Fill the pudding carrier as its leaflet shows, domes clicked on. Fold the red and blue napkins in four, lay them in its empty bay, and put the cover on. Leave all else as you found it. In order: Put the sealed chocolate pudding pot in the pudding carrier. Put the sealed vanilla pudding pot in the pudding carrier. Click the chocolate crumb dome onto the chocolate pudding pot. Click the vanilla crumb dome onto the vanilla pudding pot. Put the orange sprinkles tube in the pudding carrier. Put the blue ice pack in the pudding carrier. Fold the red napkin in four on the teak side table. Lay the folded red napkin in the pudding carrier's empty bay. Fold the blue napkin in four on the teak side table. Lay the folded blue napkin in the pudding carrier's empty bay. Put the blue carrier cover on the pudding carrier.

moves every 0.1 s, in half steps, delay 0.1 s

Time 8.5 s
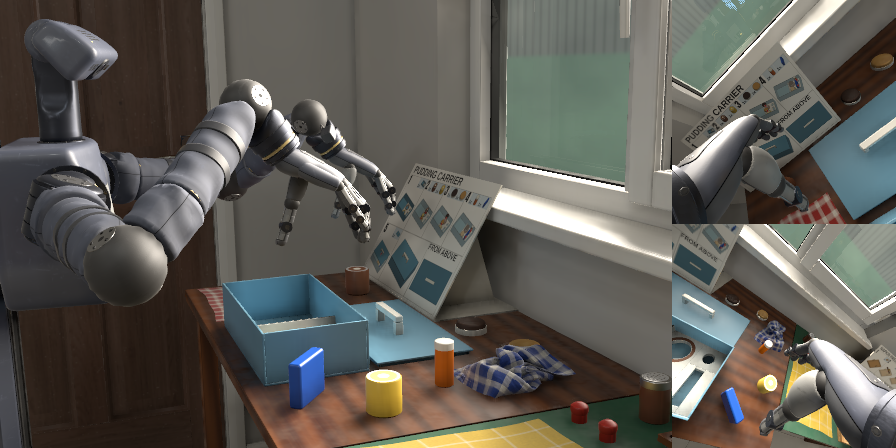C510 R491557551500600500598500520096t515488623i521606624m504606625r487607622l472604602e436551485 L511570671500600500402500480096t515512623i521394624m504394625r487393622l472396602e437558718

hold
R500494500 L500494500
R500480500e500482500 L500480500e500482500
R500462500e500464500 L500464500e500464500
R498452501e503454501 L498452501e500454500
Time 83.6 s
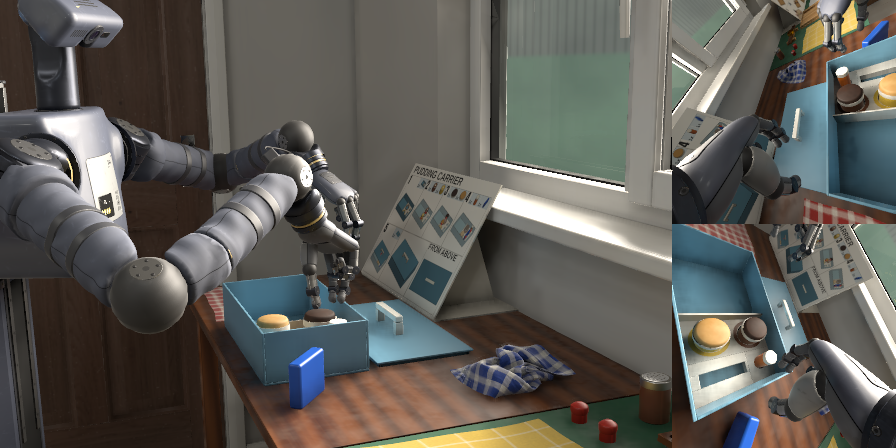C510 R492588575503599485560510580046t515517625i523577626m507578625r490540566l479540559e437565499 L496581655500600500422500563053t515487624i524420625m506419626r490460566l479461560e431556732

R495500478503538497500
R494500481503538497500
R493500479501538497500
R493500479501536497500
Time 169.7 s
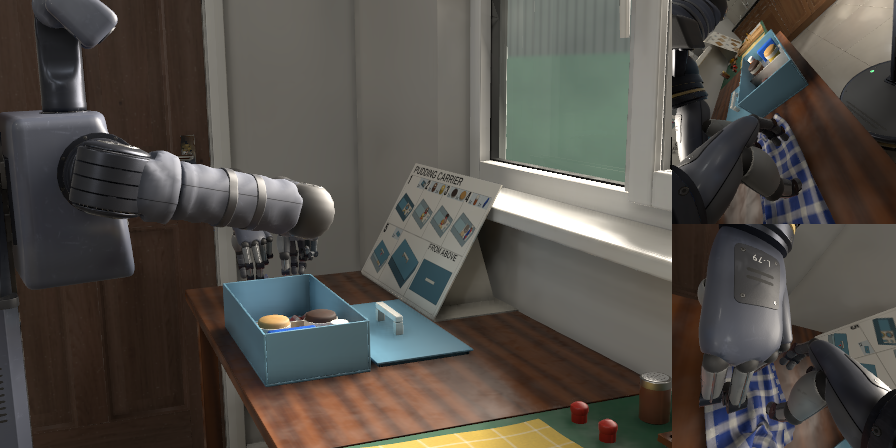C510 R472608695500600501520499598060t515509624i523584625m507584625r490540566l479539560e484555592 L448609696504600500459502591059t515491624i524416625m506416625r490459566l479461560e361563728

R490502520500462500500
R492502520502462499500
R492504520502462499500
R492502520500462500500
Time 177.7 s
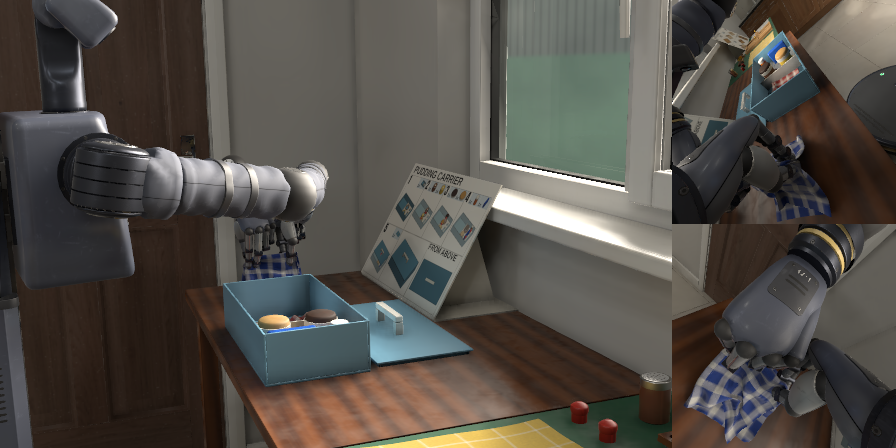C510 R469597703499600502455498589000t516531623i522545624m506542623r490543556l478542551e479547603 L450597693504600500454502589000t515470624i522456623m506456624r490457556l478458551e364559730

R489440461499508496500 L486440465502508499500
R480470435501512496500 L479470444503514497500
R479494417501516496500 L477494430503516497500
R481504411501518496500 L479504425504518494500e510502499
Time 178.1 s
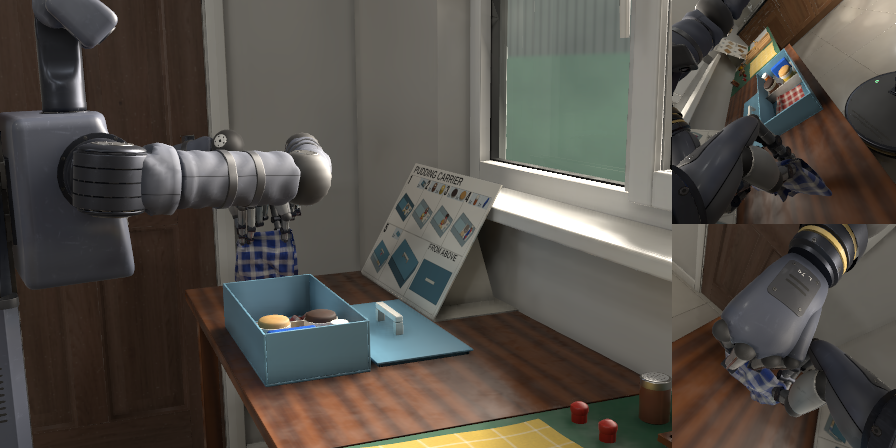C510 R466586693503600502461499592000t516531623i522545624m506542623r490543556l478542551e488541590 L447586684506600501461501592000t515470624i522456623m506456624r490457556l478458551e365558730

R487508416501514496500 L486508427503514495500
R499512422500506494500 L499510429503506495500
R511514427500502494500 L509512427503502495500
R518516429501500496500 L518514429502500493500
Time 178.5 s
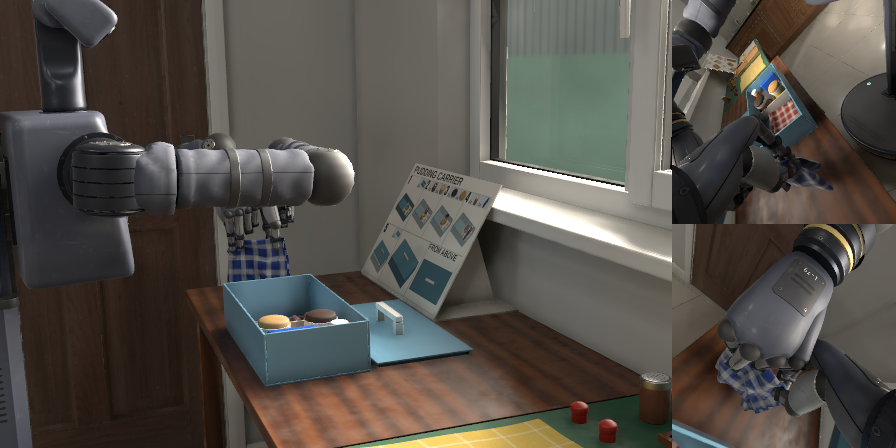C510 R465588675508600503469500595000t516531623i522545624m506542623r490543556l478542551e495540574 L445588668510599504468500595000t515470624i522456623m506456624r490457556l478458551e371561729

R523514429503498495500 L523516429500500494500
R523514429502500493500 L523514429502500493500
R522516432500500494500 L522514432502500493500
R519520437501500496500 L520518434502500493500
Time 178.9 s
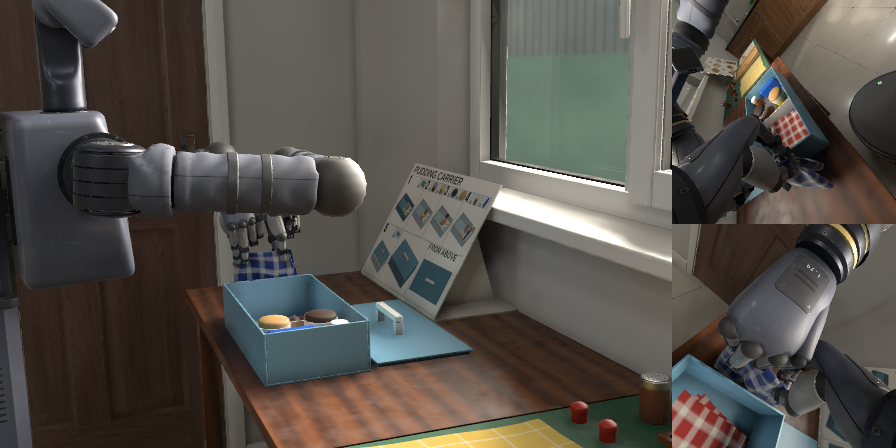C510 R470591660512599504469500595000t516531623i522545624m506542623r490543556l478542551e498542558 L450591653515599505468500595000t515470624i522456623m506456624r490457556l478458551e383567724

R518522441501500496500 L518522439500500494500
R519524443501500496500 L517522444501500496500
R516526448501500496500 L515526449501500496500
R514528453e496508449 L515528455
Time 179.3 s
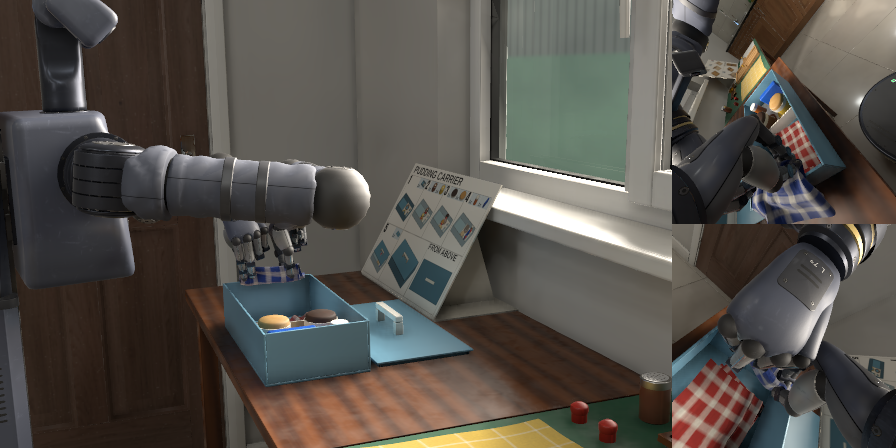C510 R474596647515599505469500595000t516531623i522545624m506542623r490543556l478542551e497544544 L454596640518598506468500595000t515470624i522456623m506456624r490457556l478458551e393573718

R512530460e494508458 L512530460501500497500
R512534466e494508464 L511532465
R510534467 L510534467
R510530467 L511532469
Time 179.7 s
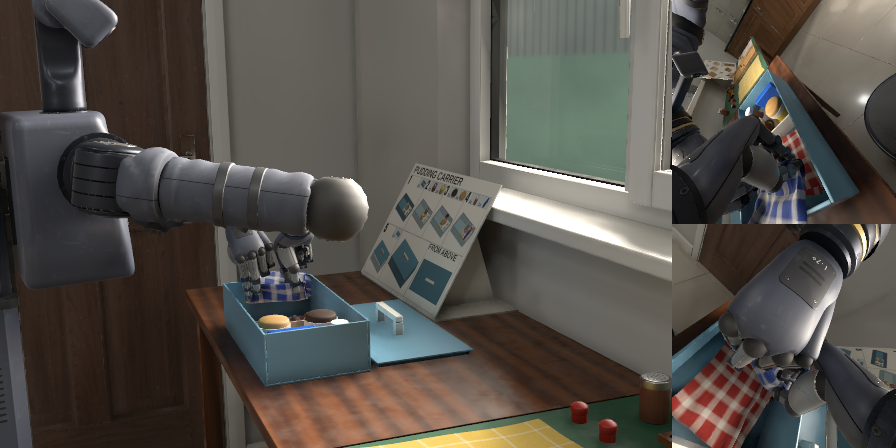C510 R477603639516599505469500595000t516531623i522545624m506542623r490543556l478542551e496546536 L457603632520598507468500595000t515470624i522456623m506456624r490457556l478458551e397578713

R510528467499500498500 L510526467
R512526466497500499500 L512524466497500499500
R512520466496500499500 L510522467495500497500
R512516466493500498500 L510516467492500496500
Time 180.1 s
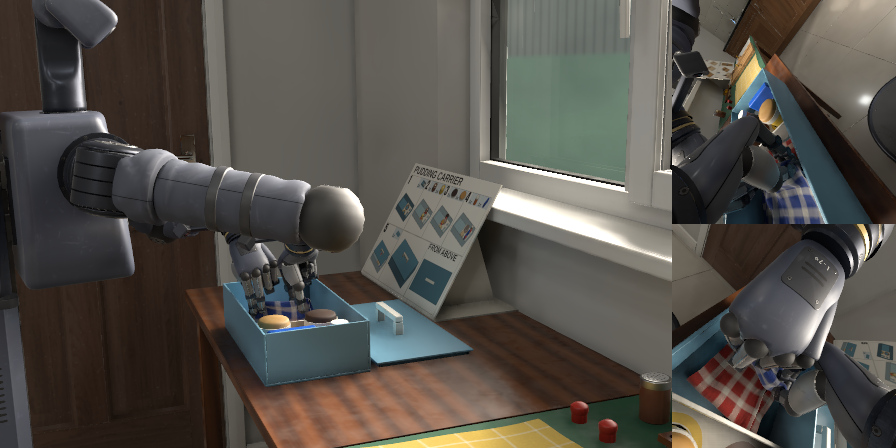C510 R479609631517598504469501595000t516531623i522545624m506542623r490543556l478542551e494548529 L459609624520598505468501595000t515470624i522456623m506456624r490457556l478458551e401582707

R508510474492500496500 L508510474493500498500
L504504488496500499500
hold
hold
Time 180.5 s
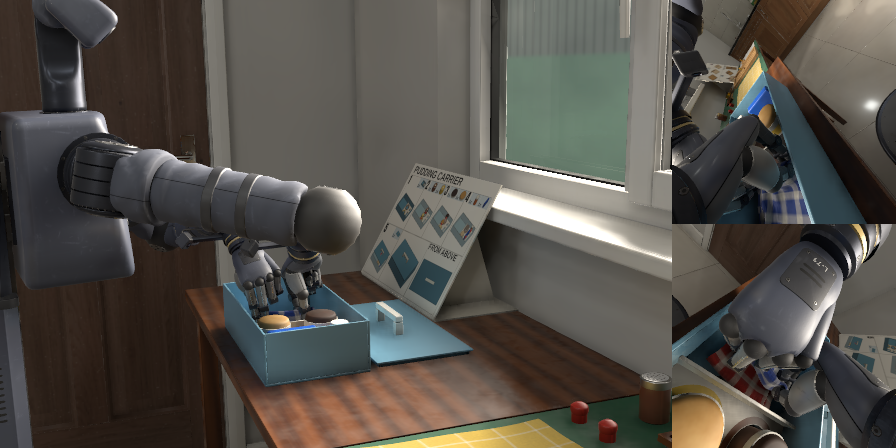C510 R480610627518598501469505595000t516531623i522545624m506542623r490543556l478542551e494547527 L461611620521598502468505595000t515470624i522456623m506456624r490457556l478458551e401584705

R500500500
hold
hold
R499502498
hold
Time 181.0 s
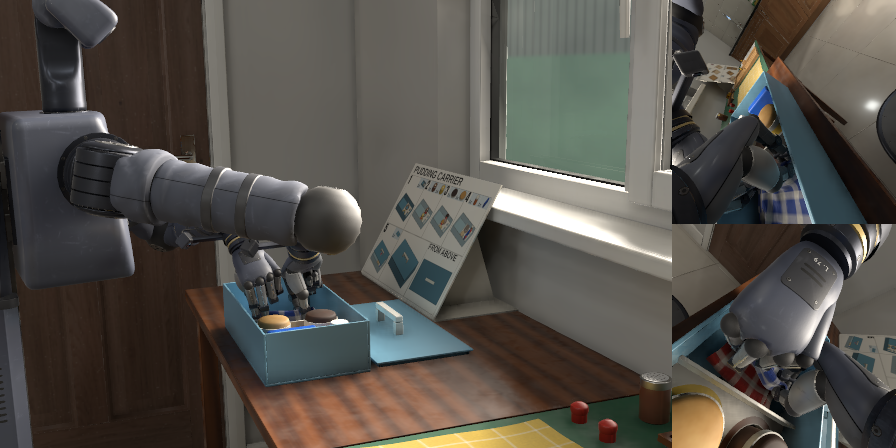C510 R480611627518598501469505595000t516531623i522545624m506542623r490543556l478542551e494547527 L461611620521598502468505595000t515470624i522456623m506456624r490457556l478458551e401584705

R502500499
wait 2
Rt502523492
Rt501517495i499496498m500500498r500499502l500499501
Rt499506499i502510501m501514502r500497504l501498505
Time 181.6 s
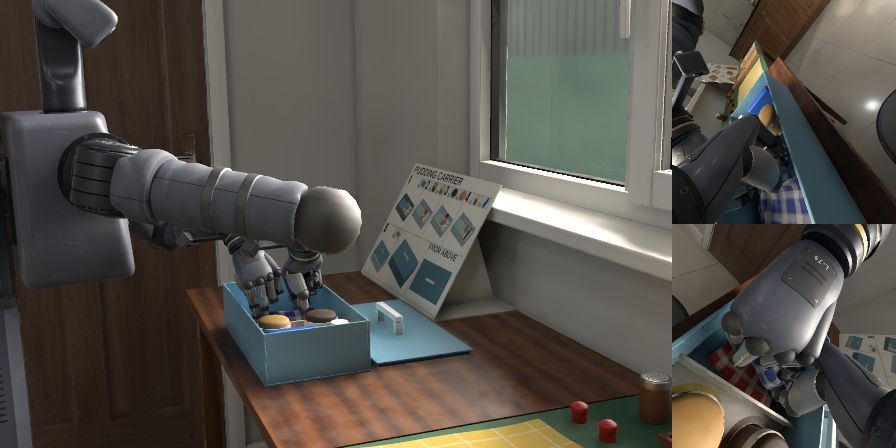C510 R481611627518598501469505595000t516531623i522545624m506542623r490543556l478542551e494547527 L461611620521598502468505595000t515470624i522456623m506456624r490457556l478458551e401584706

Rt499497501i502518502m501521502r500498508l500499505
Rt498493502i501519501m500522503r500499505l501498507
Rm499513501
Rr500500502
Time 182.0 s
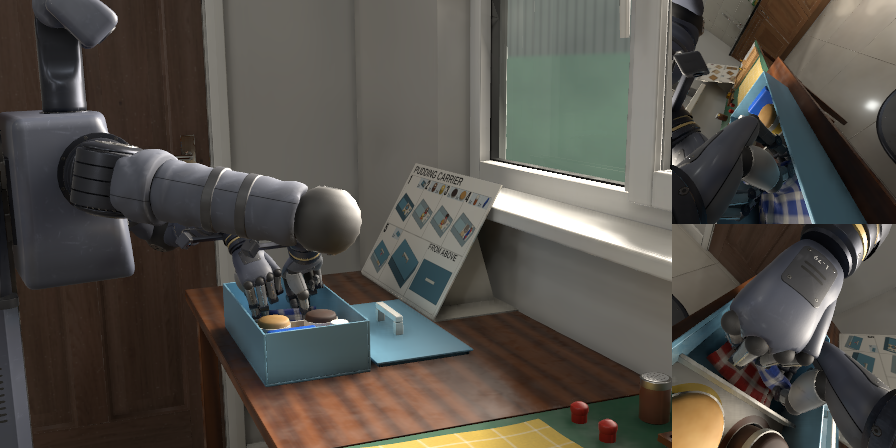C510 R481611626518598501469505595020t515529624i524564626m507565625r490541563l479539558e494547527 L461611620521598502468505595000t515470624i522456623m506456624r490457556l478458551e401584706

Rt500499500i500501500m500501500l500500501
Rm500499500r500500502
Rr500500502
R498494501 Lt503474491i497510495
R499468503 Lt502480493i499503498m499502496r500501502l500501501
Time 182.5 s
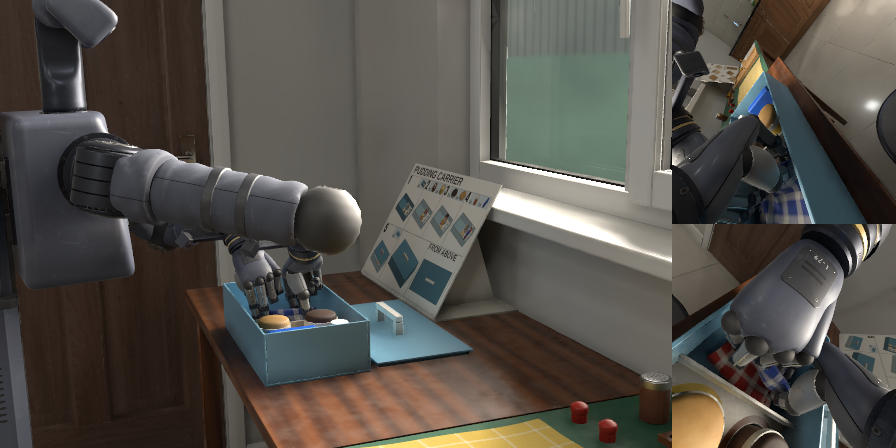C510 R481610627518598501469505595024t515527625i524566626m506566625r490540566l479539560e494547527 L461611620521598502468505595000t515470624i522456624m506456624r490457556l478458551e401584706

R497438505 L498494501t501492498i502489501m500488500r500501504l501502505
R498420507 L498468501t500502500i502482502m500479501r500502508l501502507
R499414504e505452503 L497438505t500506502i501481501m500480502r500501505l501501506
R515420487 L498418507t500508502i500486500
